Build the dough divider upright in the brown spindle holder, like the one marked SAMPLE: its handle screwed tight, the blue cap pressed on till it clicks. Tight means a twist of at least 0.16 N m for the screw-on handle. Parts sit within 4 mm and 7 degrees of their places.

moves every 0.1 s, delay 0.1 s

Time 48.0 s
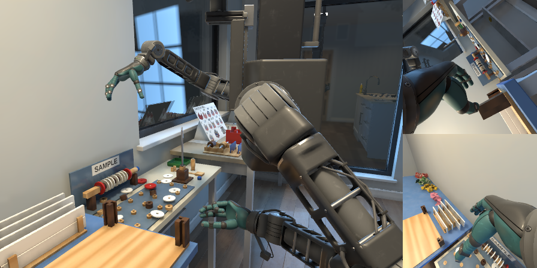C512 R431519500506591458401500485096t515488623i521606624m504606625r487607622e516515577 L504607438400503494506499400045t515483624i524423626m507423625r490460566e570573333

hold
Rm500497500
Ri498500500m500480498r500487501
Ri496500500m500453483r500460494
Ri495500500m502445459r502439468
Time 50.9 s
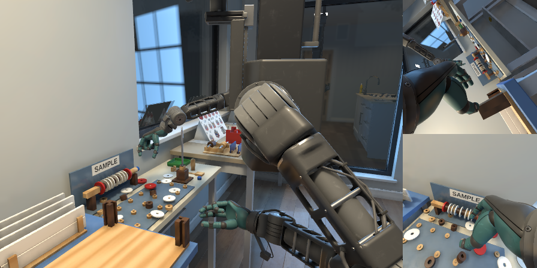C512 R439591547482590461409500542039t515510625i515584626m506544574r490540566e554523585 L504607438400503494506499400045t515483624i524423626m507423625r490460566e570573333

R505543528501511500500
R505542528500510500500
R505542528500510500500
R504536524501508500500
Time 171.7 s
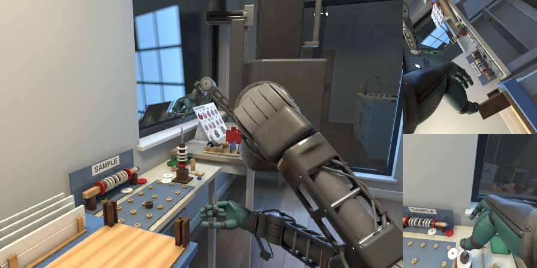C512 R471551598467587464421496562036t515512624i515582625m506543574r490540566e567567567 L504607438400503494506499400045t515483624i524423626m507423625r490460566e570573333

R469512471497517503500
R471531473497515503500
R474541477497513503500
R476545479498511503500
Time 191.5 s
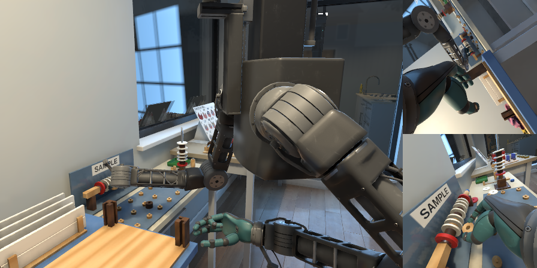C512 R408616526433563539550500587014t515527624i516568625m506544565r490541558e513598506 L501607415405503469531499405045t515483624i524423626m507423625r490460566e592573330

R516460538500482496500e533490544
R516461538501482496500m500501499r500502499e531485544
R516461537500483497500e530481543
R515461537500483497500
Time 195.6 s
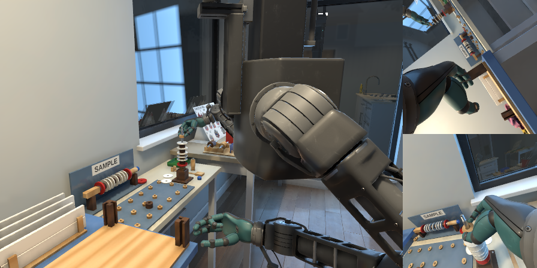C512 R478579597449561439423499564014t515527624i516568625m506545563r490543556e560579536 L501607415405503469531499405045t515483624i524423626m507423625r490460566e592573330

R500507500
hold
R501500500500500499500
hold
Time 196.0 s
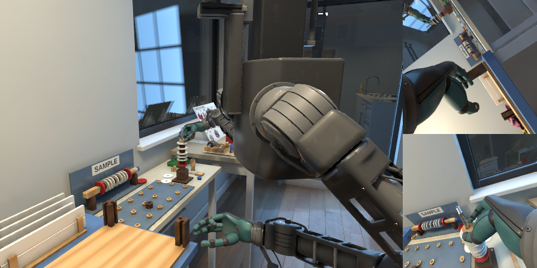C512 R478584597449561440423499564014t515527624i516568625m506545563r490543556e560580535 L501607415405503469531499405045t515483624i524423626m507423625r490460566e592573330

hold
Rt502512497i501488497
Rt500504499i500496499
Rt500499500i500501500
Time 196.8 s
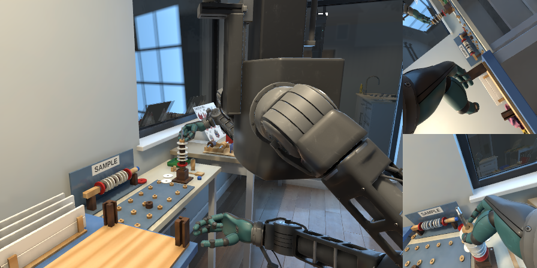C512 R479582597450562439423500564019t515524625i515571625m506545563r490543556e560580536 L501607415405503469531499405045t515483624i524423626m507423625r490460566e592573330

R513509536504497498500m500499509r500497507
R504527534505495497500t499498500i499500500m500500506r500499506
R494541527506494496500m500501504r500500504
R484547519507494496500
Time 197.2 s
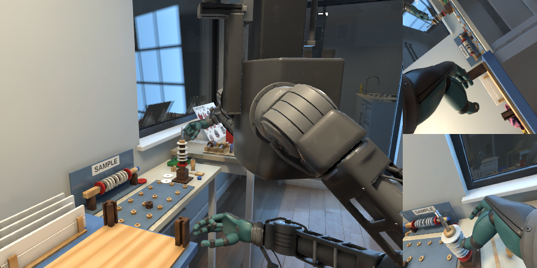C512 R484586610454566440420499560036t515511625i515582626m506543572r490540563e557574544 L501607415405503469531499405045t515483624i524423626m507423625r490460566e592573330

R477548514507495496500r500500501
R471547509508494495500m500500501r500500501
R467544504510493494500
R464542501510492494500
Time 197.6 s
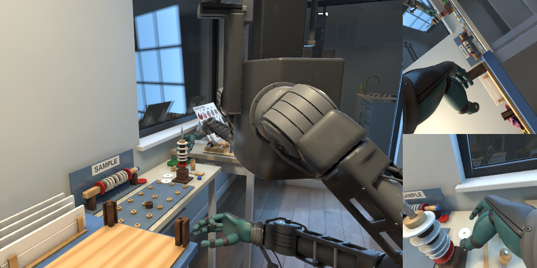C512 R475607617464574443415499552036t515511625i515582626m506544574r490540565e545571551 L501607415405503469531499405045t515483624i524423626m507423625r490460566e592573330

R465540499509493495500
R471531499507495496500
R479522499505497497500
R489512500
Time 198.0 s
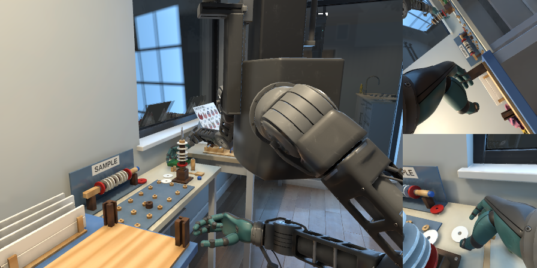C512 R461624617476583449409500542036t515511625i515582626m506544574r490540566e532569555 L501607415405503469531499405045t515483624i524423626m507423625r490460566e592573330

R496504500
hold
hold
R498507492
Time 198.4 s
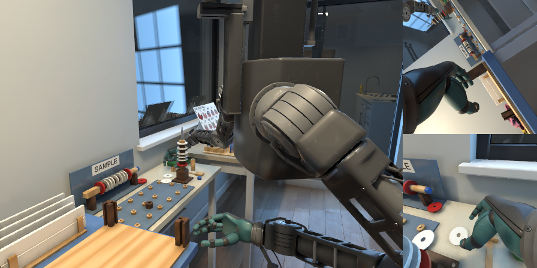C512 R458627617478584450409500541036t515511625i515582626m506544574r490540566e528568555 L501607415405503469531499405045t515483624i524423626m507423625r490460566e592573330

R495515484
R495520482
R496520486
R498516493
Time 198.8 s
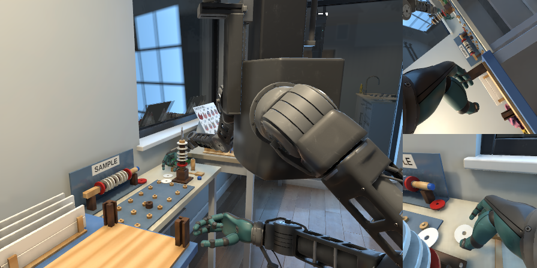C512 R456632612478584450409500541036t515511625i515582626m506544574r490540566e530573552 L501607415405503469531499405045t515483624i524423626m507423625r490460566e592573330

R499511499
R500506501
R500502500
hold
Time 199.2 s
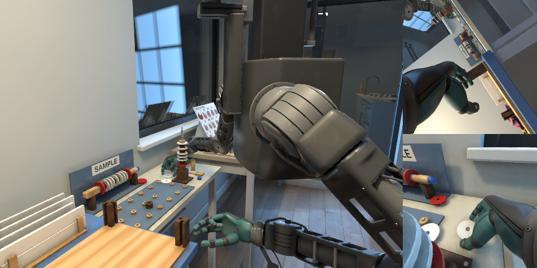C512 R456637611478584450409500541036t515511625i515582626m506544574r490540566e528574551 L501607415405503469531499405045t515483624i524423626m507423625r490460566e592573330

hold
Rt500504500i500495500
R500501500
Rt500504500i500495500
Rt500499500i500499500
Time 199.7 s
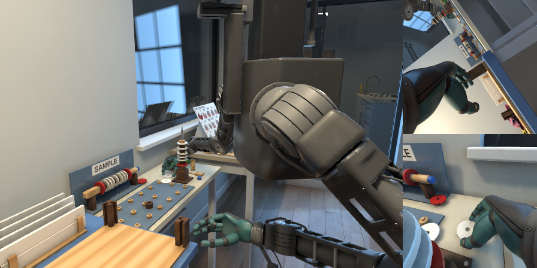C512 R456637611478584450409500541032t515514625i515578626m506544574r490540566e528574550 L501607415405503469531499405045t515483624i524423626m507423625r490460566e592573330

Rt501507499i501492499m500500499r500500499
Rm500500498r500500498
Rt500508499i500492499m500500497r500500497
Rt500508499i500492499m500500497
Rt499507499i500492499m500500497r500501498
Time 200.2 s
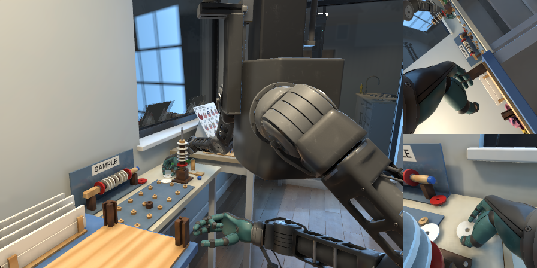C512 R456637611478584450409500541024t516519624i516572625m506544572r490540564e528574550 L501607415405503469531499405045t515483624i524423626m507423625r490460566e592573330

Rt500508499i501491499m500500497r500501498
Rt500510499i501490498r500501498
Rt500511498i501489497m500500498r500501498
Rt500512498i501488497m500500498r500500498
Rt500513498i501487497r500500498
R501500500t500514497i501486497m500501498
R502495503t500516497i502485497r500501498
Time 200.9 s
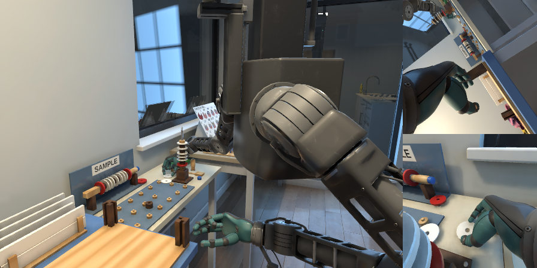C512 R456637611478584450409500541024t516519624i515572625m506544567r490541560e528574551 L501607415405503469531499405045t515483624i524423626m507423625r490460566e592573330

R505488509t500517496i502484496m500501498
R510478519500500501500t500510498i501490498m500500498r500501498
R516470526t501507499i501492499m500500498
R520461519500502500500i501492498m500500498r500501498e521488509
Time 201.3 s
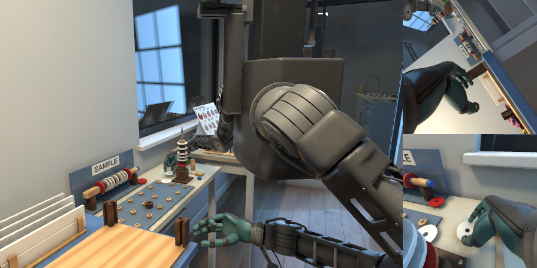C512 R458632615477584450409500542024t514519624i515572625m506545565r490543557e528571553 L501607415405503469531499405045t515483624i524423626m507423625r490460566e592573330

R522455506500504500500e539499499
R524453495500505500500t501509499i501491498
R524451492499505500500t501511498i501489498
R523450493499505500500t501514497i501487497
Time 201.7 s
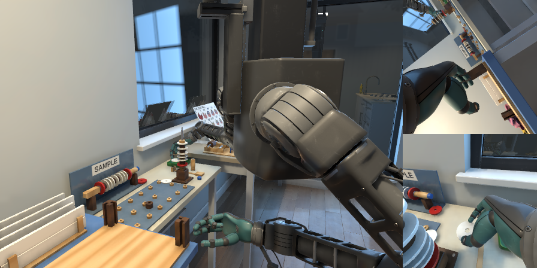C512 R468614619475584452411499546024t515519624i516571625m506545563r490543556e542569553 L501607415405503469531499405045t515483624i524423626m507423625r490460566e592573330

R522451494499505500500t501516497i501485497
R522451493499505500500t502518496i502483495
R523451492499505500500t502520496i503481495
R523451493500505500500
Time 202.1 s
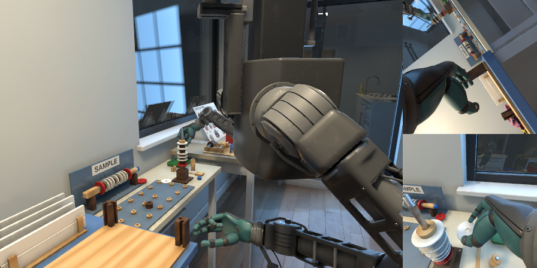C512 R477592616471584454415500553024t515519624i515571625m506545563r490544556e554569550 L501607415405503469531499405045t515483624i524423626m507423625r490460566e592573330

R521451493500505500500e519491498
R517453489499505500500e517491499
R512456485499505500500e513493498
R503467483
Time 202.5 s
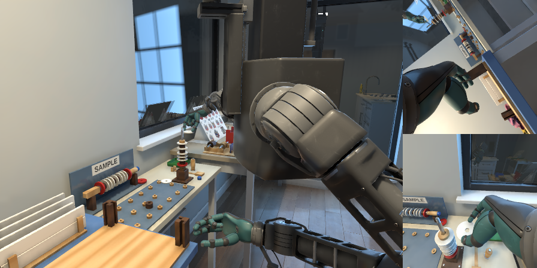C512 R486571612468584457420500560024t515519624i517571625m506545563r490544556e563566548 L501607415405503469531499405045t515483624i524423626m507423625r490460566e592573330

R495480484499502501500
R494491490
R498497496500501500500t502517497i501484496
R500500500500500500500t501515497i500486496
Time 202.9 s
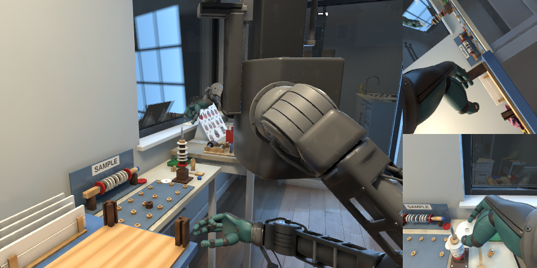C512 R485561606465584458423500563024t515519624i517571625m506545563r490544556e565565547 L501607415405502469531499405045t515483624i524423626m507423625r490460566e592573330

Rt501508498i500493498
hold
R499500499t501508499
R493500493
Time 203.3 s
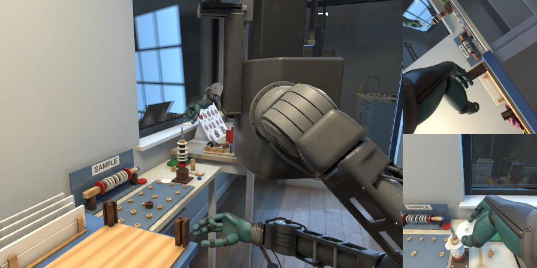C512 R485561606465584458423500563024t515519624i516571625m506545563r490544556e565565547 L501607415405503469531499405045t515483624i524423626m507423625r490460566e592573330

R487500486500500499500
R484500481
R484500481
R489503487
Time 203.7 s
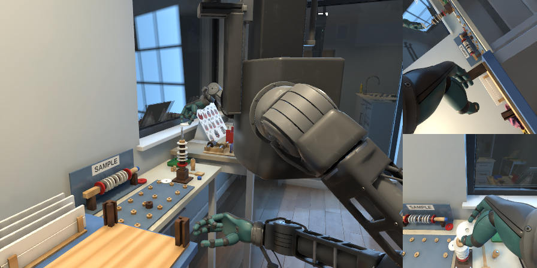C512 R481561601466584458423501563024t515519624i516571625m506545563r490544556e564566547 L501607415405503469531499405045t515483624i524423626m507423625r490460566e592573330

R494506494
R498509498499500500500
R499512499
R500516500
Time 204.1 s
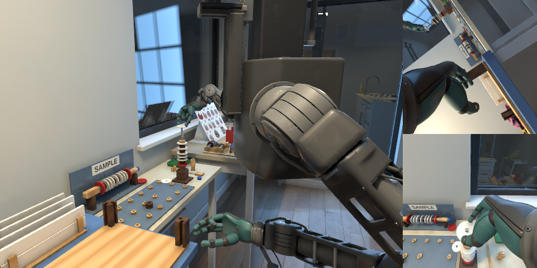C512 R477563597466584457423501563024t515519624i516571625m506545563r490544556e564568545 L501607415405503469531499405045t515483624i524423626m507423625r490460566e592573330

R500521500
R500528500
R500530500
R500524500
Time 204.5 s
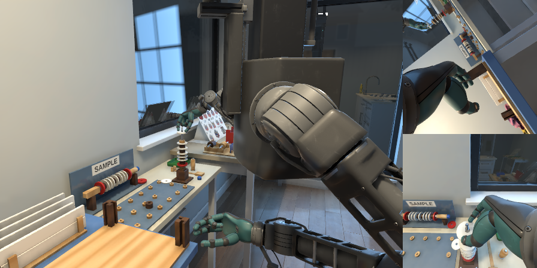C512 R477572597466584457423501563024t515519624i516571625m506545563r490544556e565571542 L501607415405503469531499405045t515483624i524423626m507423625r490460566e592573330

R500515500
R500507501
hold
hold
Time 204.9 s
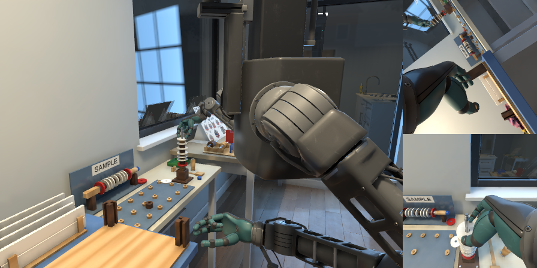C512 R477580597466584457423501563024t515519624i516571625m506545563r490544556e565574539 L501607415405503469531499405045t515483624i524423626m507423625r490460566e592573330

hold
Rt501507499i500494499m500500501r500499501
Rt501502500i500499500m500499505r500498504
Rt500498500i499505500m500499509r500497509
R501498501t500496500i499507500m500501508r500499507
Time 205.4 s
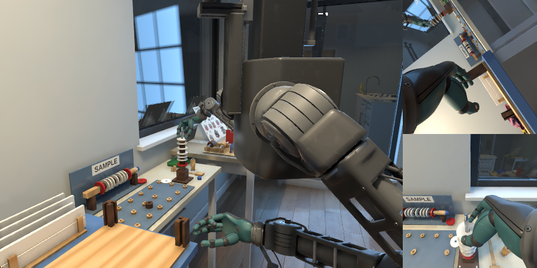C512 R477580597466584457423501563024t515519624i516572625m506544566r490542558e565574539 L501607415405503469531499405045t515483624i524423626m507423625r490460566e592573330

R505491506i499507500m500500506r500499506
R508483510m500500504
R504476505502498499500i500501500
R495473495504497498500e501487512
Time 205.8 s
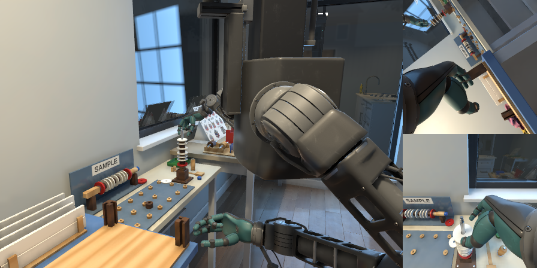C512 R480575600466584457423501563031t515515624i515579625m506544574r490540566e565572541 L501607415405503469531499405045t515483624i524423626m507423625r490460566e592573330

R482476479505496498500
R472481465506495498500
R466488457506495498500
R465493456505495498500
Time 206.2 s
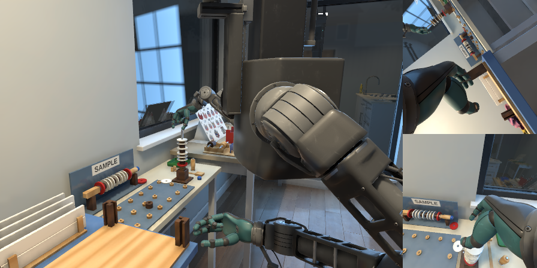C512 R471565590472588462419499558031t515515624i515579625m506544575r490540566e565568545 L501607415405503469531499405045t515483624i524423626m507423625r490460566e592573330

R465499456505495498500
R465505456506495497500
R465510456506495497500
R466514457506494498500e489492511
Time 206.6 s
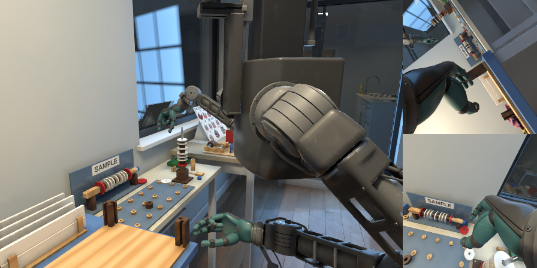C512 R455566571479592468414498552031t515515624i515579625m506544575r490540566e561567548 L501607415405503469531499405045t515483624i524423626m507423625r490460566e592573330

R467517458506494498500
R467519459506495498500
R467520459505495498500
R467521459505495498500
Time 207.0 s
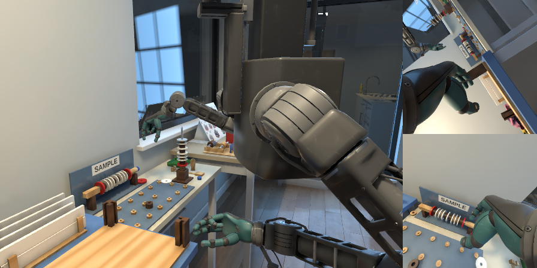C512 R440574554485596475410497544031t515515624i515579625m506544575r490540566e555563554 L501607415405503469531499405045t515483624i524423626m507423625r490460566e592573330

R468521459506495498500
R467521459506496498500
R467521459505496498500e457473519
R468520460505495498500
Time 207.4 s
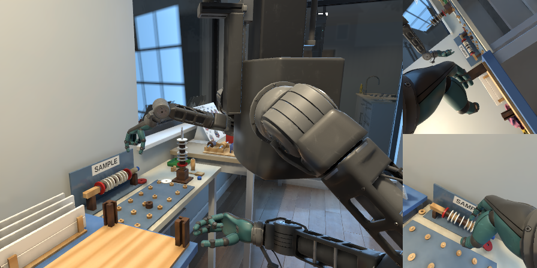C512 R426583537490598482407498538031t515515624i515579625m506544575r490540566e541557561 L501607415405503469531499405045t515483624i524423626m507423625r490460566e592573330

R476516469504496499500
R483511479503498499500
R486510482502498499500
R486509484502498499500e474487500
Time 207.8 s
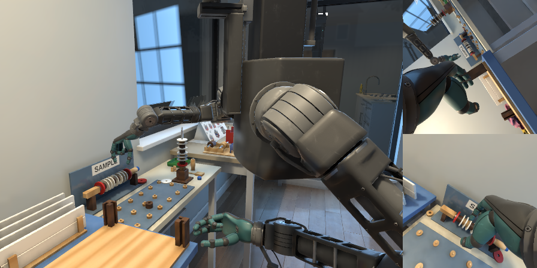C512 R416590524494599488406498533031t515515624i515579625m506544575r490540566e523544567 L501607415405503469531499405045t515483624i524423626m507423625r490460566e592573330

R484510484502498499500e478517491
R482513477503497499500e478546479
R479515471504497499500e475555470
R475517467504496498500e469547465
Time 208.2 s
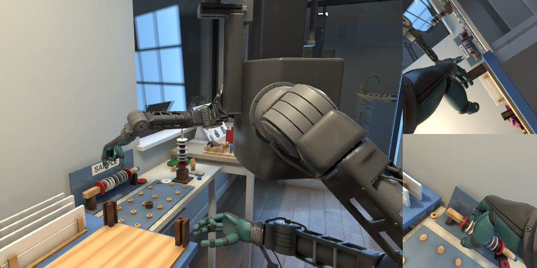C512 R408594516496600492404498529031t515515624i515579625m506544575r490540566e513549564 L501607415405503469531499405045t515483624i524423626m507423625r490460566e592573330

R470521465505496498500
R469525464505496498500
R471528467504496499500
R474532473503497500500
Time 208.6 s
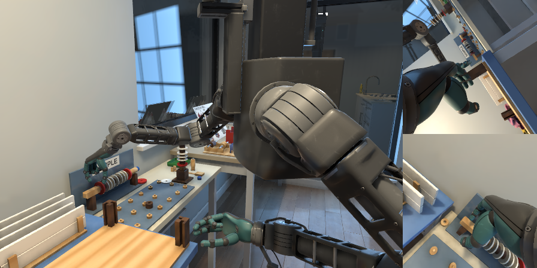C512 R395604501500600498403500523031t515515624i515579625m506544575r490540566e498566548 L501607415405503469531499405045t515483624i524423626m507423625r490460566e592573331

R477535480
R480533486
R485528490
R491520494
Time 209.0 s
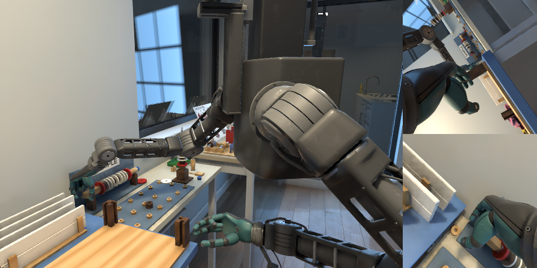C512 R385618493500600500402500521031t515515624i515579625m506544575r490540566e489573536 L501607415405503469531499405045t515483624i524423626m507423625r490460566e592573331

R496509498
R499502501
hold
hold
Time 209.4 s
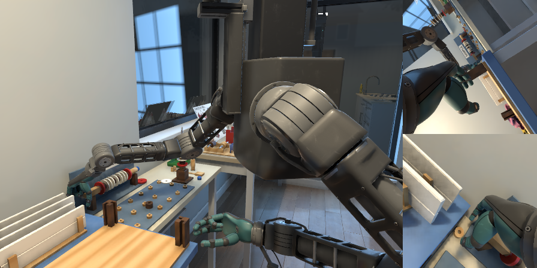C512 R384622492500600500402500521031t515515624i515579625m506544575r490540566e488575532 L501607415405503469531499405045t515483624i524423626m507423625r490460566e592573330

hold
R497508500t500501500
R495516501t501507500i501494500m500500499
R495521500500500499500t500503500i500497500
R497521500t501508499i501492499r500500499
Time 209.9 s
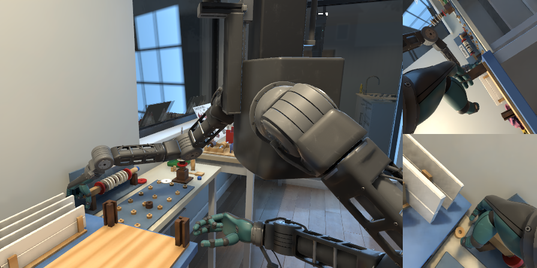C512 R383625492500600500402500521029t515517624i515578625m506544575r490540566e488576531 L501607415405503469531499405045t515483624i524423626m507423625r490460566e592573330

R499520500t500499500i500501500r500500501
R500519500m500500501
R500515500r500500501
R500510500
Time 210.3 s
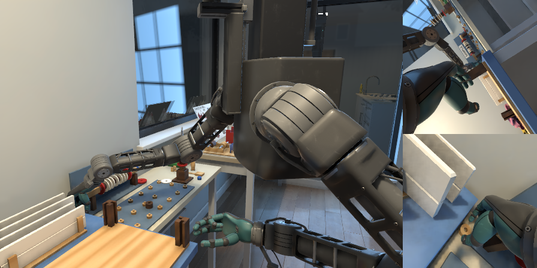C512 R382634492501600500402501521024t515520624i515575625m507544574r490540566e487577528 L501607415405503469531499405045t515483624i524423626m507423625r490460566e592573330

R500505500
hold
hold
R500500500
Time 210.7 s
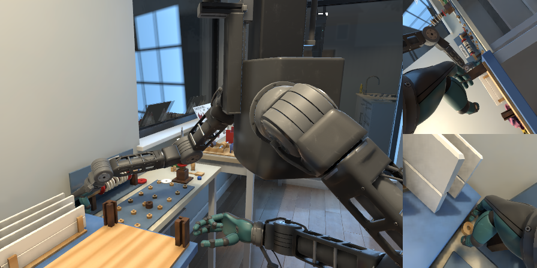C512 R382636492500600500402500521026t515518624i515576625m507544575r490540567e488578528 L501607415405503469531499405045t515483624i524423626m507423625r490460566e592573330

Rt500506500i500496500
hold
Ri500496500
Rt500505500i500496500
Ri500496500
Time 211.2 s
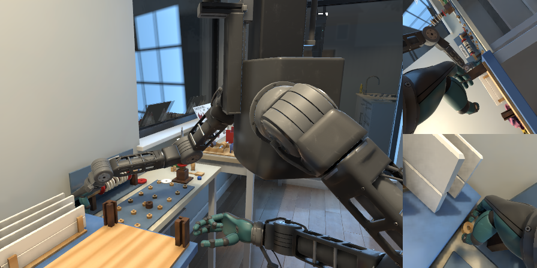C512 R382636492500600500402500521019t515524624i515572625m507544575r490540567e488578528 L501607415405503469531499405045t515483624i524423626m507423625r490460566e592573330

Rt500504500i500496500
Rt500502500i500499500
Rt500508498i501493499m500500498r500500498
Rt501514496i502487497m500500497r500500497
Rt501515496i502485496m500500497r500500497
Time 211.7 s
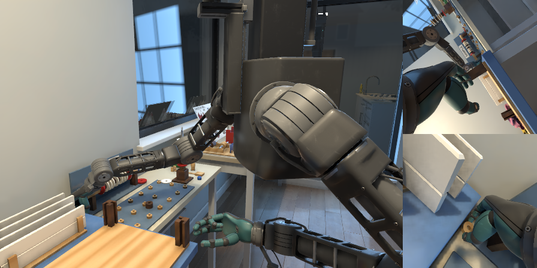C512 R382636492500600500402500521014t515527624i515570625m507544574r490540565e488578528 L501607415405503469531499405045t515483624i524423626m507423625r490460566e592573330

R500499500t501515496i501483496m500500497r500500497
R500491500m500500497r500500497
R500482500i502484496m500500497r500500497e498494508
R500469500m500500497r500500497
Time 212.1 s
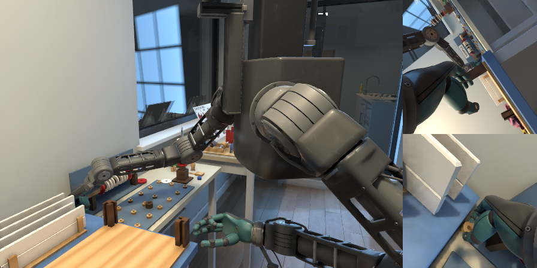C512 R382634492500600500402500521013t515528624i514569625m507544570r490540561e488578528 L501607415405503469531499405045t515483624i524423626m507423625r490460566e592573330

R503459501
R511453501m500500497r500501497
R520452504500501500500
R526455513500502500500m500500497
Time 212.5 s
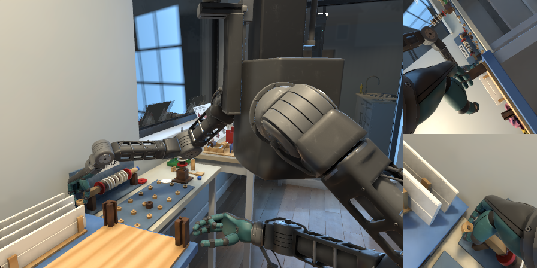C512 R385616493500600500402500521013t515528624i515569625m507544566r490541558e488574533 L501607415405503469531499405045t515483624i524423626m507423625r490460566e592573330

R527460523500503500500m500500497r500501499
R527468533500505499500
R528474539500507499500e523478534
R528478543500508499500m500501499r499501499e527473536
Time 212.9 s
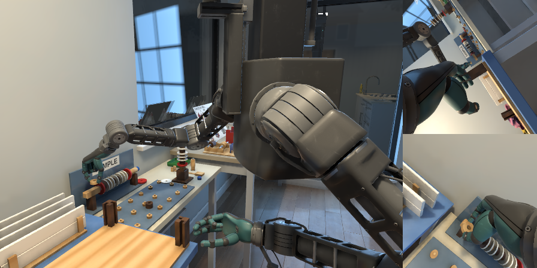C512 R397600503499600500404499527013t515528624i515569625m507544563r490542557e495568545 L501607415405503469531499405045t515483624i524423626m507423625r490460566e592573330

R528479544500508499500
R527479544500507499500
R527480543500507500500
R524481539500507500500e531465524
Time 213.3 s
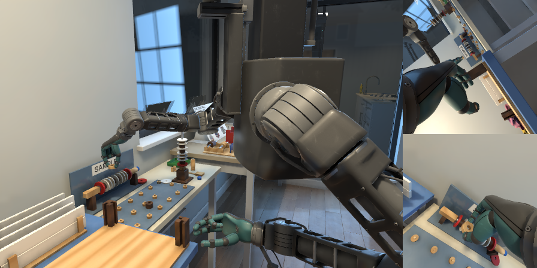C512 R409591522500600500408500538014t515528624i515569625m507545562r489543556e508555560 L501607415405503469531499405045t515483624i524423626m507423625r490460566e592573330

R522482534500506499500e529486512
R522482534500506499500e531507503
R525481539500507500500
R526479544500507500500
